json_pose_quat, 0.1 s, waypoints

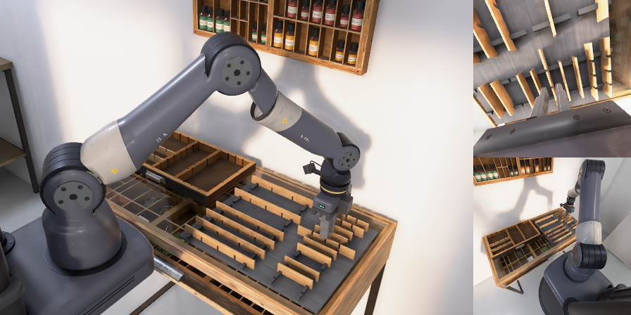R 503 -341 58, 0 0 -100, 100 -1 0, 17. Base. Camera -343 -670 780, 70 50 -51, 60 -80 3
{"arm": {"position": [0.503, -0.341, 0.058], "rotation": [0.001, 0.710, 0.704, 0.000], "gripper": 0.017}, "base": [0.000, 0.000, 0.000]}

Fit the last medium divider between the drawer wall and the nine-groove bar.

{"arm": {"position": [0.503, -0.339, 0.039], "rotation": [-0.004, 0.710, 0.704, -0.003]}, "base": [0.000, 0.000, -0.001]}
